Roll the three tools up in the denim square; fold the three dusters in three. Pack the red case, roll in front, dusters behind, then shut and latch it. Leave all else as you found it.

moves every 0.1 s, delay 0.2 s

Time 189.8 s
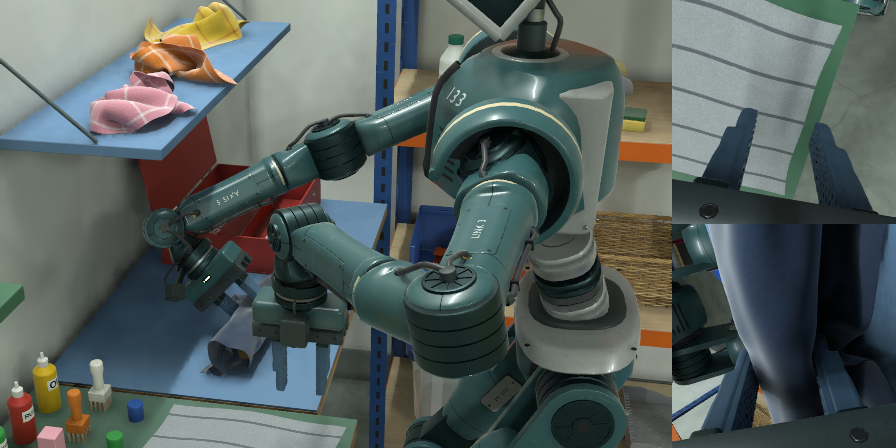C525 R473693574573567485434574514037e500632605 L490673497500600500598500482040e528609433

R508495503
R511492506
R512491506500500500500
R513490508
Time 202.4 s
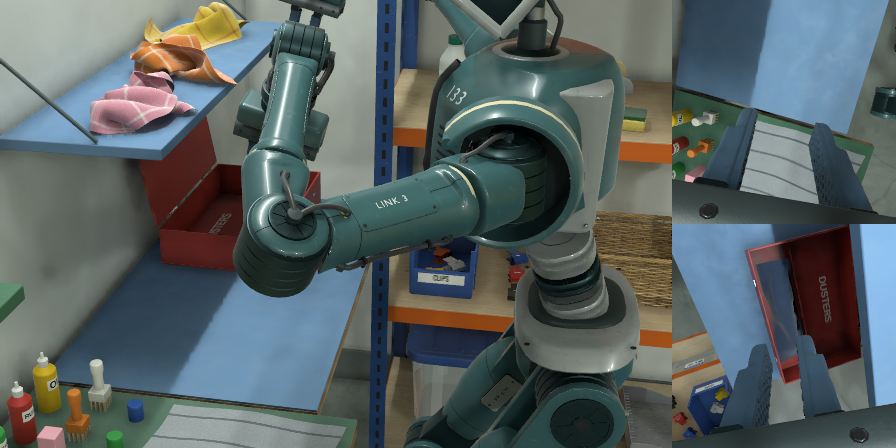C525 R483601640475597505405475520020e544576687 L477623546476594525594529483040e486604465

R472491501 L496476542502500508500e489472539
R471493501499501500500 L495477542502501508500
R472495501 L494480541502501509500
R473497501 L494483539502499509500
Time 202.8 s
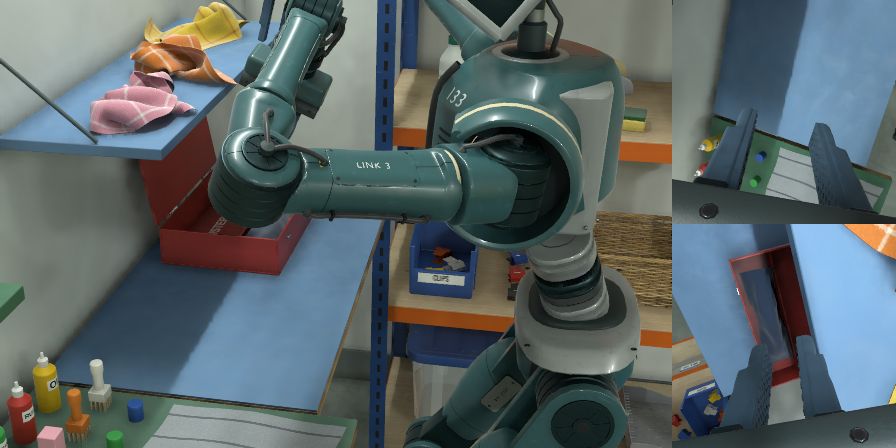C525 R471596639476597505405475521020e536573681 L475612564465590527590540484040e479591482

R475499502500501498500 L493486536499495510500e502472534
R475500502499501496500 L492488534497491511500e508465538
R476501502499500494500 L491489532496489512500e511468540
R476502502499500494500 L490490531496489512500e515468540
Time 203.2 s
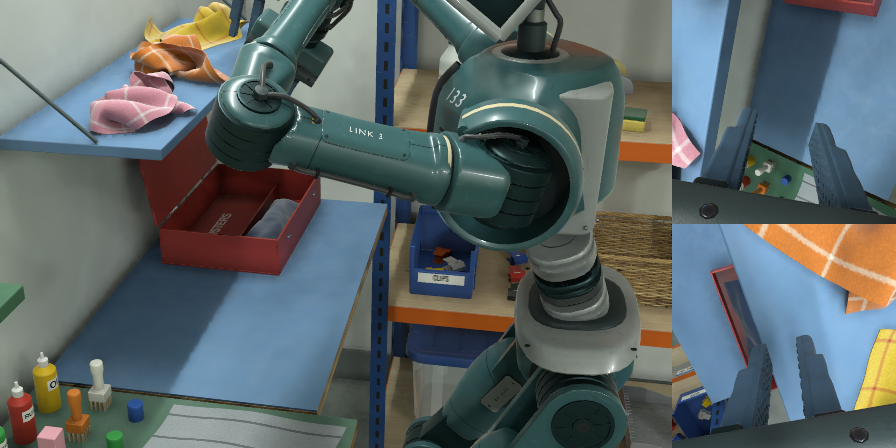C525 R459595640478597505405477523020e529572675 L472604581452584526584552486040e477581499

R474502502499500494500 L490490531496489512500e518472542
R474503503499500494500 L490491531496489512500e521476543
R474505503499500494500 L489493530496489512500e524479543
R476506503499500494500 L490494527497490512500
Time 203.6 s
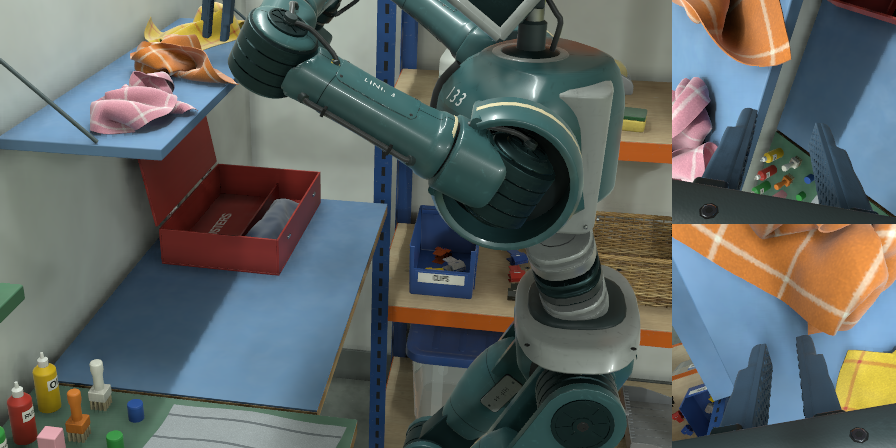C525 R448595641487599503404487523020e519571665 L467600595435575511575566496040e483568517

R485504502 L494496517
R495501500 L498499505500499502500
L500500499500500501500
L500500500
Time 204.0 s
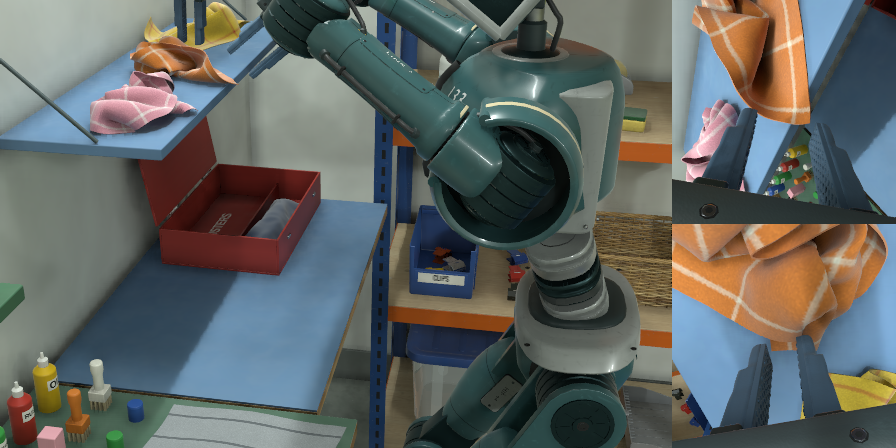C525 R439598642496600501403496523020e509572652 L463597607424565498565576502040e492562534

hold
R500501501 L499501500500500500507
R500502502500502499500 L498502498
R501504504500504498500 L496503496500500499513
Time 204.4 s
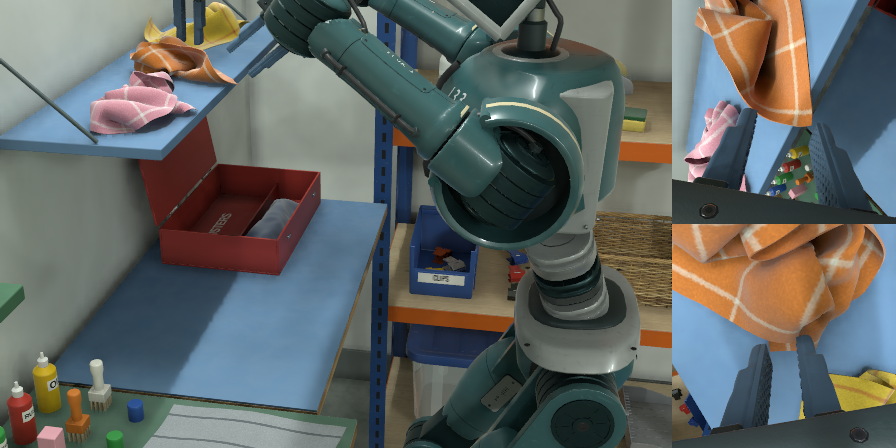C525 R439598642495600501403495523020e510572652 L463597607423564498564577502040e492562534

R501506504500504498500 L495505496
R500506503499504498500 L496505497500500500507
R500506502499505497500 L496504498
R501507501500505498500 L496504498
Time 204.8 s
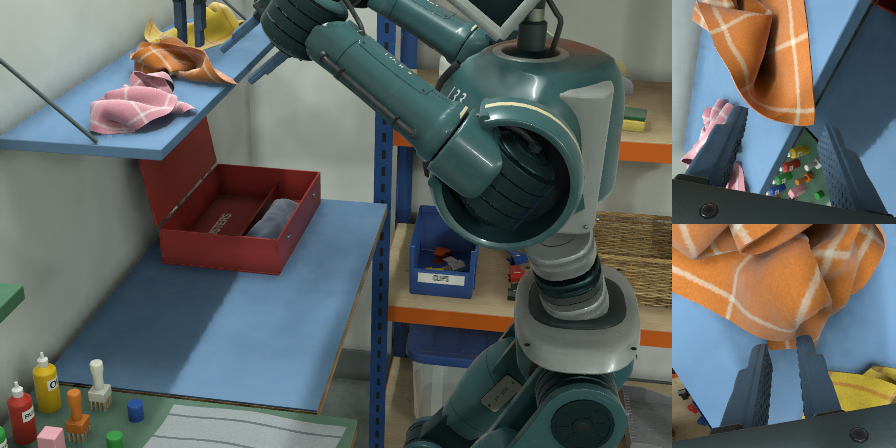C525 R439599643498600501404497528020e509572652 L462598605424565498565576502053e491563533

R500507500500503499500 L495505498
R500507501500502499497 L495505499
R499507500 L494505500
R499507499500501500500 L494505500
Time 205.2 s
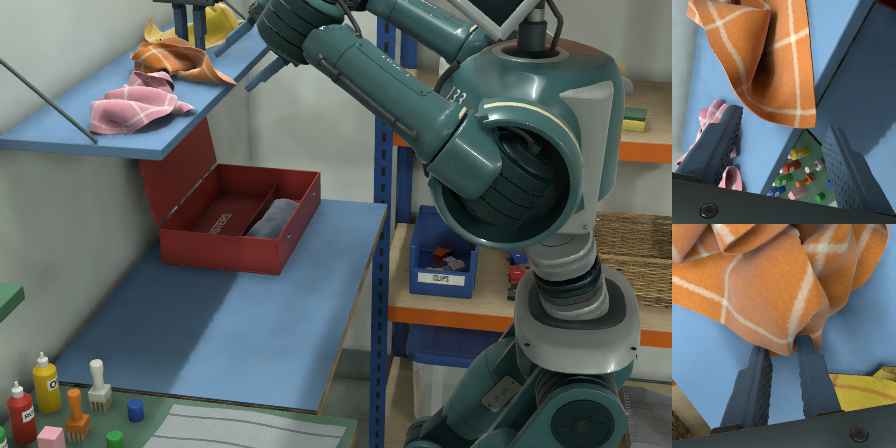C525 R439602644501600501406500534020e508574652 L460600604423564498564577502060e490564532

R500507499499502500500 L494505500
R500507499 L494504500
R500507499500501499500
hold
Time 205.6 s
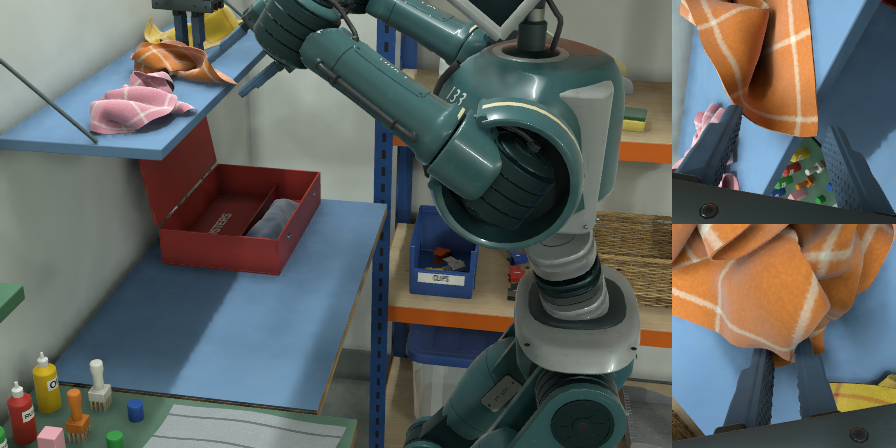C525 R439605644501600500407501536017e508575653 L457603604423564497564577502060e489565531

R500507499500500499503 L499501501
hold
hold
R499507500500499498497
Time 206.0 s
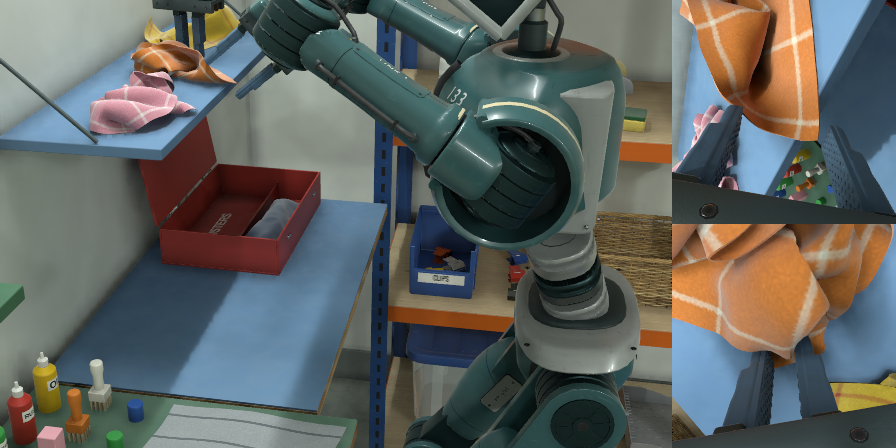C525 R439605643500600500407500537020e509575654 L457603604423564498564577502060e488565531

hold
R499507500500500499490
hold
R500507500500500498509
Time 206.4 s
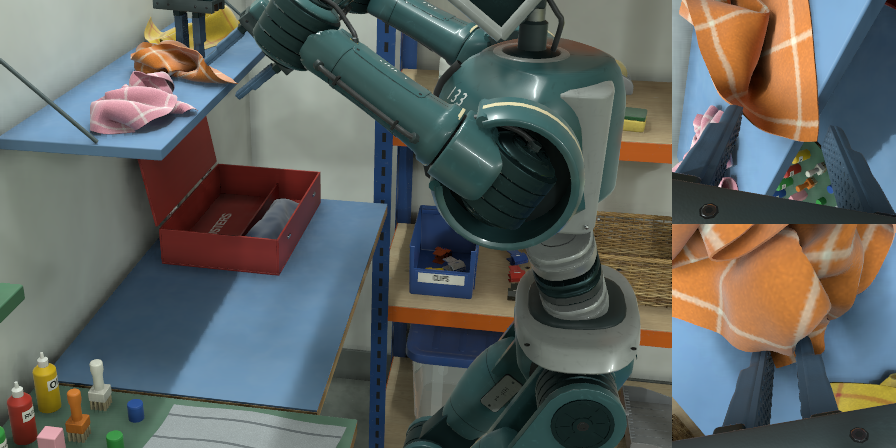C525 R439605643500600500407500537017e509575654 L456603604423564498564577502060e488565531

hold
hold
hold
hold
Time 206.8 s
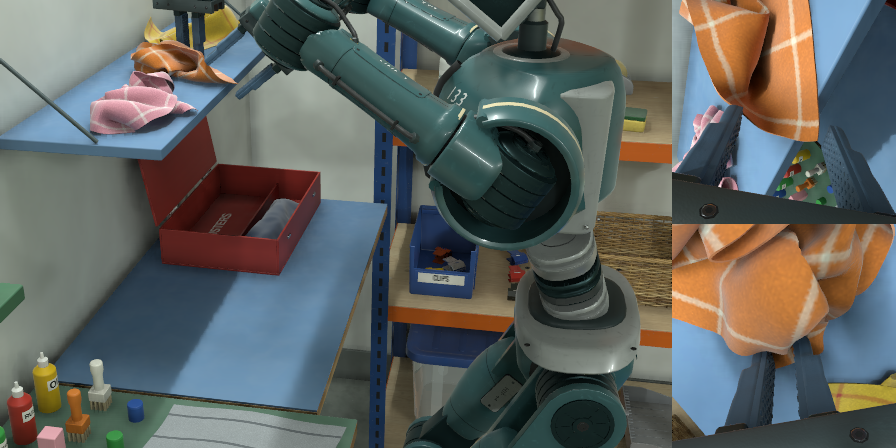C525 R439605643500600500407500537019e509575654 L457603604423564498564577502060e488565531

hold
L498501501
hold
L498501501
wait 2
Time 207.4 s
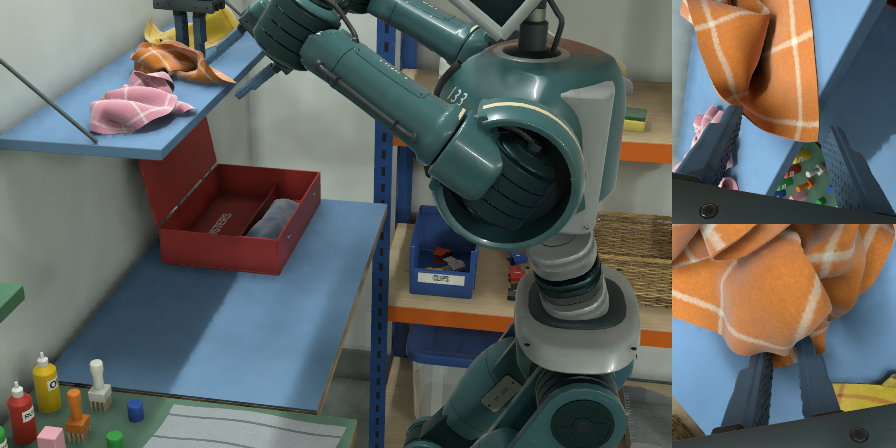C525 R439605643500600500407500537019e509575654 L456603604423564498564577502060e488565531

R499506501 L499501501500500500460
R499505501 L499501501500500500460
L499501500500500500460
L499501500500500500460
L499500500500500500490
L499500501500500500490
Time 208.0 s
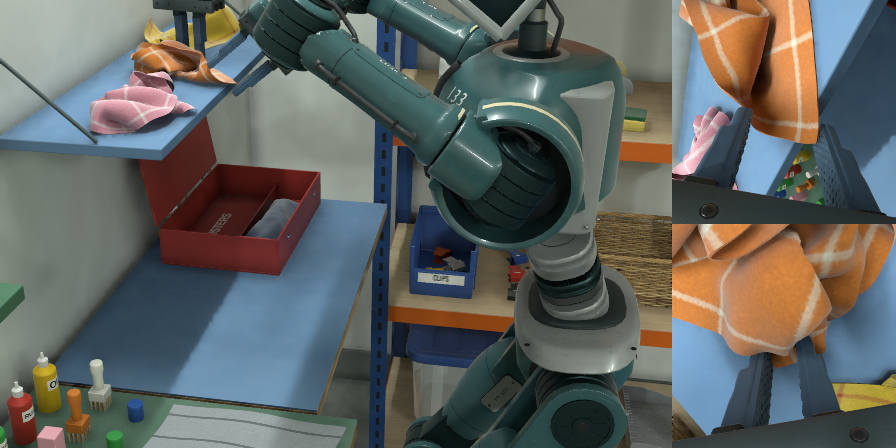C525 R439605643500600500407500537019e508575654 L456603604423564498564577502038e488565531

L499500501500500500490
L499501501500500500490
L497499501500500500477
hold
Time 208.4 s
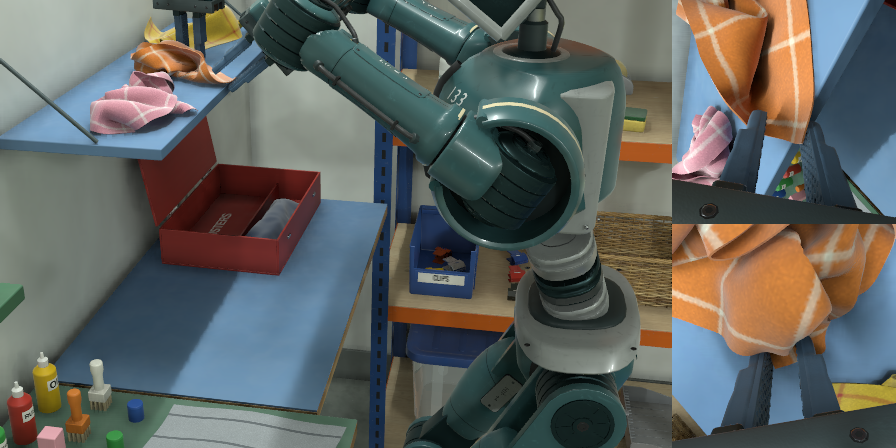C525 R439605643500600500407500537019e508575653 L457604604424564498564576501021e488566532

L494496500
hold
hold
hold
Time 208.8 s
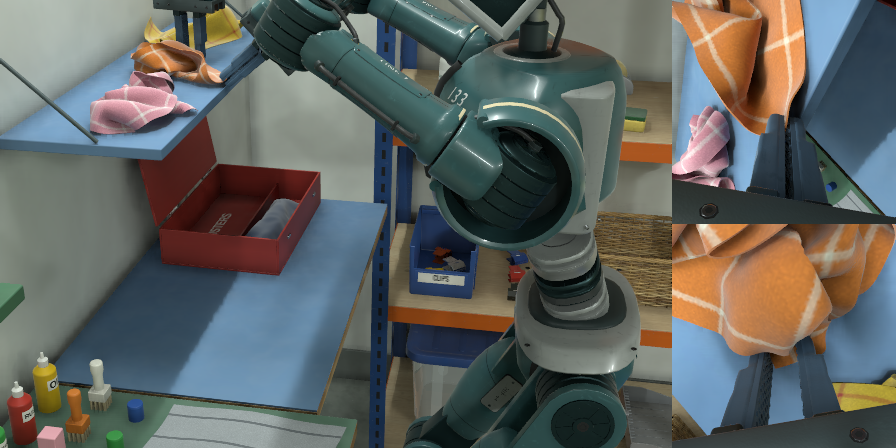C525 R439605643500600500407500537019e508575653 L457603604424565497565576501002e488565531

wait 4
L500500501
hold
hold
hold
L499496494502504498500
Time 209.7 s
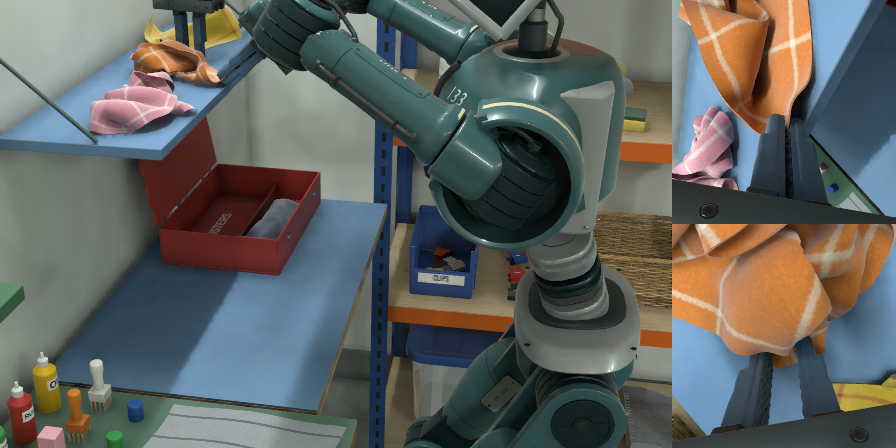C525 R439605643500600500407500537019e508575654 L456603604423564498564577501002e488565531

L498491488503509495500
R499505500 L496489485504511494500
L496492486504511494500
L497495486503510494500
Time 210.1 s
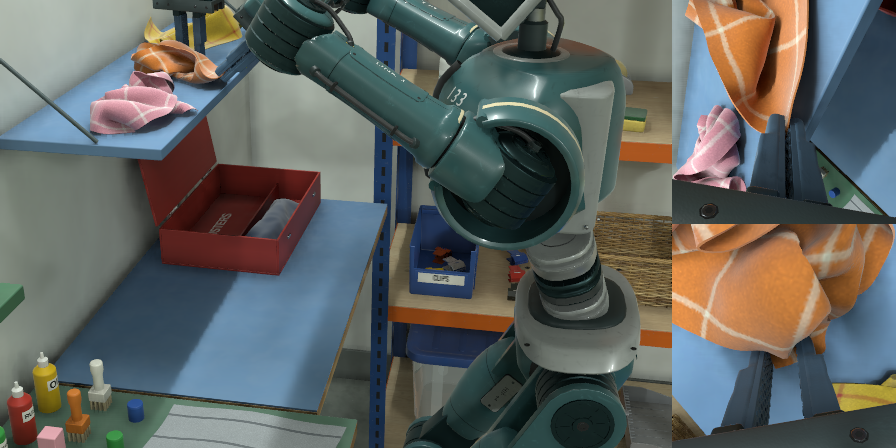C525 R439605643500600500407500537019e508575654 L456600601427568506568574498002e487565525

L496496485503509495500
L496497485503508496500
L496498485503508495500
L496499485503508495500
